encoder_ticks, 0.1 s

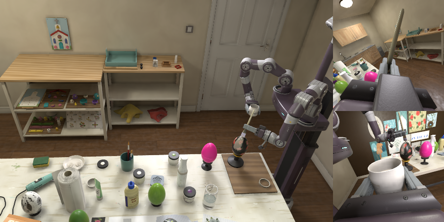R joints 27 64 24 115 -106 -81 157, 296 -72 197, 16 99 -3, 99 -16 1, 73. L joints 37 14 70 79 -77 -86 -18, 480 234 310, 77 -64 0, -53 -64 -55, 10. Torso joints 904. Base. Camera 1141 1534 1407, -9 -80 -59, -100 8 5
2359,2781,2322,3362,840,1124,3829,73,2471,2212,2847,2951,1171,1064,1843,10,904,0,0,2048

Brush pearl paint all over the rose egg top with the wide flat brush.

2361,2782,2328,3356,838,1124,3828,63,2449,2109,2910,3004,1218,1074,1803,0,906,0,0,2048
